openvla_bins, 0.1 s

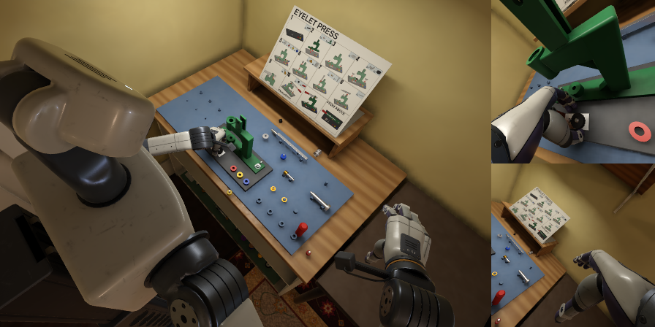R 288 151 581, 11 22 97, 45 -88 15, 96, tips 15 -12 123, 21 106 124, 4 106 125, -13 107 122, -28 104 102. L -110 -61 1105, -5 52 85, -31 80 -51, 42, tips 15 -18 125, 23 -76 126, 6 -76 125, -10 -41 66, -21 -39 59. Base. Camera 961, 5 -52 -86

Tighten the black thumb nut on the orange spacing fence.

128 128 128 128 128 128 255 128 128 128 128 128 128 128 128 128 128 128 128 128 128 128 128 128 128 128 128 128 56 129 116 125 128 135 127 128 134 126 128 128 126 128 128 126 128 128 128
